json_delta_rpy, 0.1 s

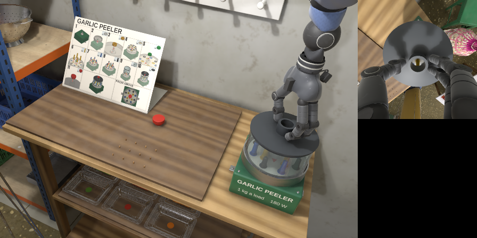R 799 -478 242, 0 0 -100, -42 -91 0, 55, tips 0 -39 176, 15 38 178, -15 38 178. Camera 114 -702 752, 57 53 -63, 72 -69 7

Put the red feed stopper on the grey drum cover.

{"arm": {"position": {"x": -0.4, "y": 1.2, "z": 10.5}, "grip": 0.37}}
